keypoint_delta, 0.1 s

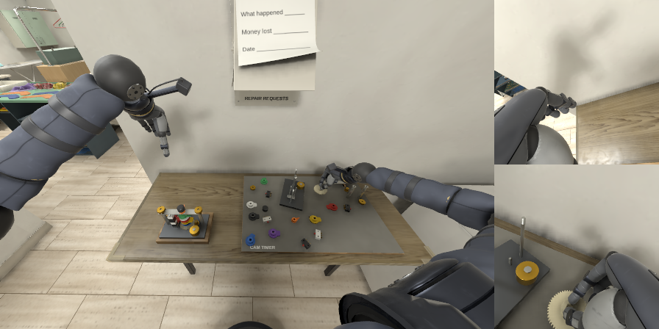R 349 574 523, -26 97 2, 10 0 99, 0, tips 15 34 124, 17 53 125, 6 44 66, -10 41 59, -21 40 53. L -243 268 421, 0 100 0, 35 0 -94, 96, tips 15 12 123, 21 -106 124, 4 -106 125, -13 -107 122, -28 -104 102. Base. Camera 1511, 0 65 76, 100 0 0

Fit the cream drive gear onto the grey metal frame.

R473461503500500500500500500t501505499i501496499m500501499r500501499l500500500 L500500500 B500500500
